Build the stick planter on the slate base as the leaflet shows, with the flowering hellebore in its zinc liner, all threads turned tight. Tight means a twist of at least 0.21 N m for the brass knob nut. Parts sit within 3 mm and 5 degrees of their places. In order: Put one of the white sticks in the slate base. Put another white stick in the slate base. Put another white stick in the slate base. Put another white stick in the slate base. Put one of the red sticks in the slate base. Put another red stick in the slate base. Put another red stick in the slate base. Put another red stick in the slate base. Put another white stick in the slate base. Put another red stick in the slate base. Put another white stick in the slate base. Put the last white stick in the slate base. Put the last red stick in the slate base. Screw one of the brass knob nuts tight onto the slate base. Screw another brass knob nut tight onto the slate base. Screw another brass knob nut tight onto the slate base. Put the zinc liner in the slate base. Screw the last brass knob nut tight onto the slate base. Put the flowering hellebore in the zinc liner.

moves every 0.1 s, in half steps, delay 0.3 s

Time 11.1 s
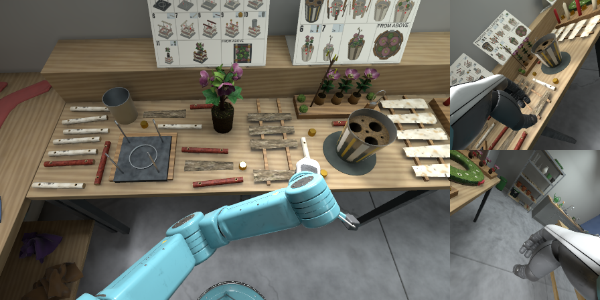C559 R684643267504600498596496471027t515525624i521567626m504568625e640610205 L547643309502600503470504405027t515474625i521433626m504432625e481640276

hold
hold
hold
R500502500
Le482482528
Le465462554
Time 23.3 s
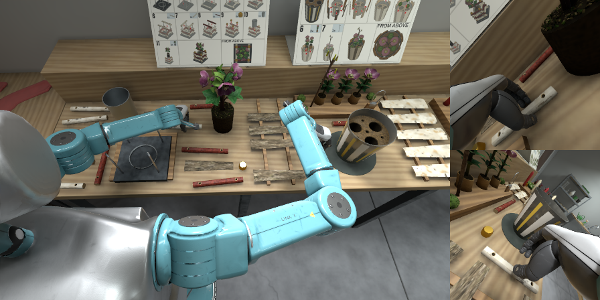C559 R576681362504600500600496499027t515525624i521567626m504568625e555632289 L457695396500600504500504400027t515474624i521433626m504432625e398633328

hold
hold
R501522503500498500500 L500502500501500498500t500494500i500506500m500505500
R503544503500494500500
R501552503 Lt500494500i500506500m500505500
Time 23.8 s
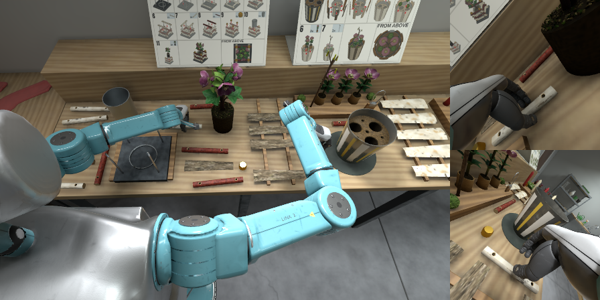C559 R576681363504600500600496499027t515525624i521567626m504568625e555632289 L457695396500600504500504400027t515474625i521433626m504432625e398633329

R503548503500496500500t500502500i500496500m500497500 Lt500494500i500506500m500505500
R501542503t500505500i500494500m500495500 Lt500499500i500501500m500505500
R500536500i500494500m500495500 L497504501t500497499i500503499m500501500
R500520500i500494500m500495500 Lt500493498i500505498m500501499
Rt500498500i500499500m500495500 Lt501488497i500508498m500502499
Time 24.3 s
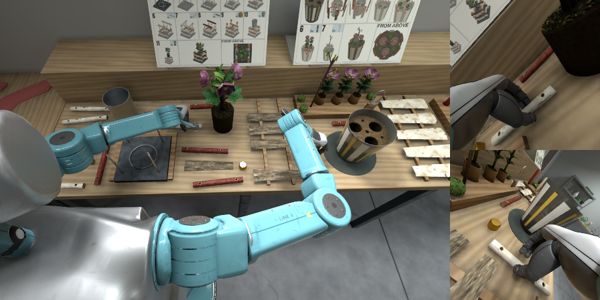C559 R577693363504600500600496503023t515527624i521564626m504566625e554636289 L457695396501600504500504400017t515471625i521438626m504438626e397633329

Rm500495500 Lt501486496i499509497m500503498
Rt500502500i500496499m500499500
Rt501508498i500494498m500500499
Rt501512498i500492498m500499499 Lm500503499
R500502500t501512497i499492498m500498499
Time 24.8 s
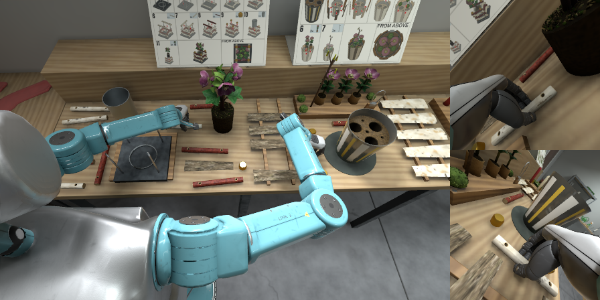C559 R577695363504600500600496503019t515527624i521561626m504560626e553638289 L457695396501600504500504400016t515470625i521439626m504439625e397633329

Rm500497499
hold
hold
hold
L496478499
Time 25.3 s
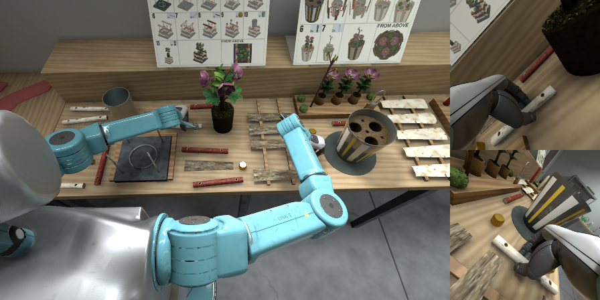C559 R577695363504600500600496503016t515529624i521560626m504561625e553638289 L457695396501600504500504400016t515470625i521439626m504438625e397633329

L493448496
L482414485
L469392475
L457380471e427440534
L456378468499498502500e437430525
L455378466e441418518
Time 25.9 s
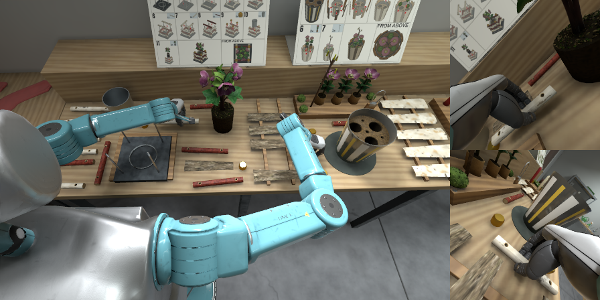C559 R577695363504600500600496503016t515529624i521560626m504561625e553637289 L453679393501600505500505400016t515470625i521439626m504438625e386627335

L450386460e441424512
L431424447497498503500e429452505
L417462438e413480500
L428488446
L450498462
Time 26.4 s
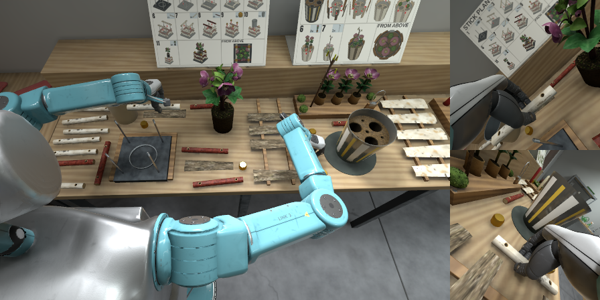C559 R577695363504600500600496503016t515529624i521560626m504561625e553637289 L439650383500600505501505400016t515470625i521439626m504438625e367609339

L475500481
hold
L501500498499498502500
hold
L500500500499500502500
